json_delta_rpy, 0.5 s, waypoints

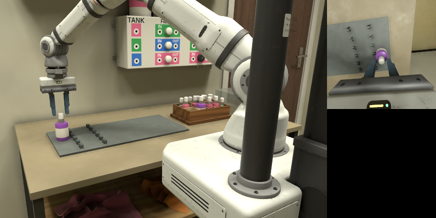R 615 348 113, 0 0 -100, 1 100 0, 32. Base. Camera -368 515 382, 83 -50 -26, -51 -86 2

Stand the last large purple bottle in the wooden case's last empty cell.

{"arm": {"position": {"x": 0.0, "y": 0.0, "z": -12.0}, "rotation": {"roll": -0.2, "pitch": 0.3, "yaw": -0.1}, "grip": 0.00}, "base": {"forward": -0.1, "left": 0.0, "turn_left": 0.0}}
